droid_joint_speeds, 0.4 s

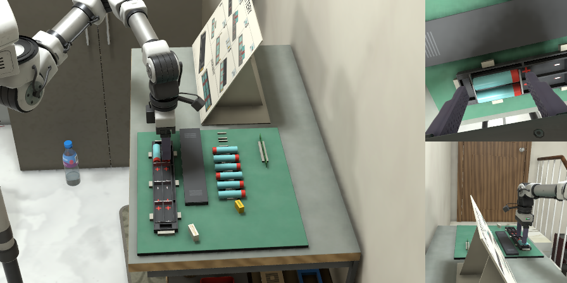R joints -36 109 84 130 72 82 -73, 545 -196 53, 0 -2 -100, -35 -94 2, 76. Torso joints 591. Camera 55 -1405 1115, 36 69 -63, 90 -44 2

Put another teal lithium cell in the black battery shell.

[0.16, -0.14, -0.01, -0.36, 0.08, 0.23, 1.30, 0.25, -0.001]
